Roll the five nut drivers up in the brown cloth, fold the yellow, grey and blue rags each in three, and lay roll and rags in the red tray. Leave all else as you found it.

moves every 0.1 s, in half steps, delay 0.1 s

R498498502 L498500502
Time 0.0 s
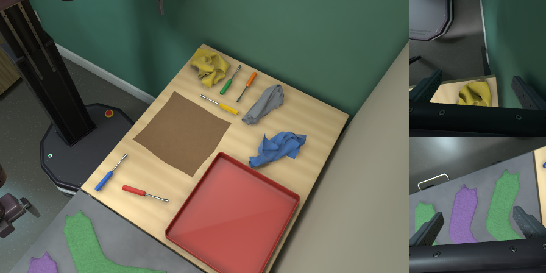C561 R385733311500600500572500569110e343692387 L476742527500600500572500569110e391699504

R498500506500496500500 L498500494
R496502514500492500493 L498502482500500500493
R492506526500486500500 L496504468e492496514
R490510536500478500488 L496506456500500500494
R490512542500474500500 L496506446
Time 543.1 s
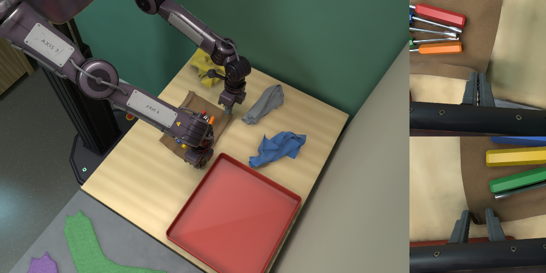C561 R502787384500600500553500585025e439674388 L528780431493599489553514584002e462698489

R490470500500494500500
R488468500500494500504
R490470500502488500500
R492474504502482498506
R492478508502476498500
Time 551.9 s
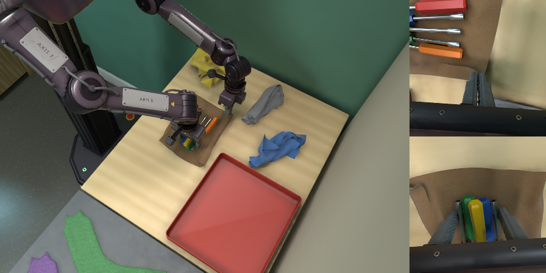C561 R493787405504600507415499553064e432676379 L528780431493599489553514584002e462698489

hold
hold
R498498500498500500497
hold
R498498500500500500497
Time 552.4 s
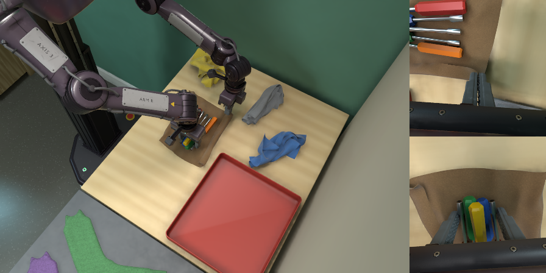C561 R493787405503600506415500553060e432676379 L528780432493599489553514584002e462698489

hold
R498498502500500498496
hold
hold
hold
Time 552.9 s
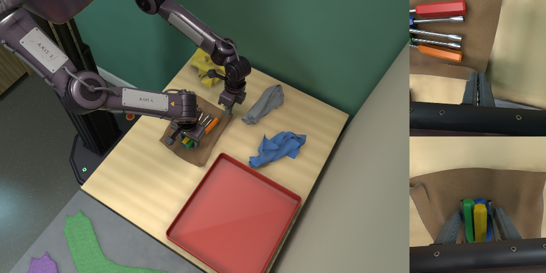C561 R493787405504600506415500553053e432676378 L528780431493599489553514584002e462698489

hold
hold
hold
hold
hold
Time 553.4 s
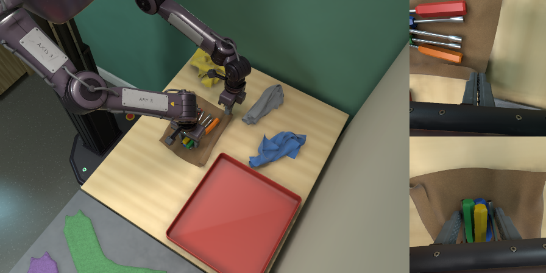C561 R493787405504600506415500553053e432676378 L528780432493599489553514584002e462698489

hold
hold
hold
hold
hold
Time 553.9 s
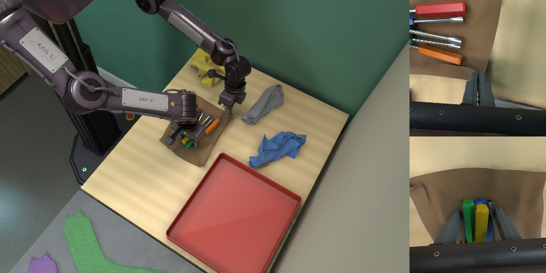C561 R493787405504600506415500553053e432676378 L528780432493599489553514584002e462698489

hold
hold
hold
hold
hold
